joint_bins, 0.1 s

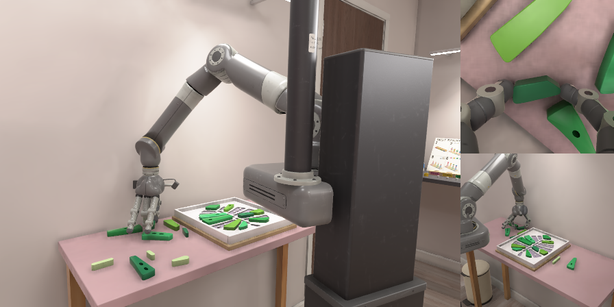R joints -19 56 21 89 -39 47 -112, 564 336 875, 0 0 -100, -88 47 1, 55, tips 0 -40 176, 30 126 156, 0 37 178, -30 125 157. Torso joints 858. Base. Camera -535 515 1259, 91 -41 -12, -41 -91 1

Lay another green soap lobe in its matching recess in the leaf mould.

129 126 129 129 128 130 127 67 128 128 128 128 128 128 128 128 128 128 128 128 128 128 128 128
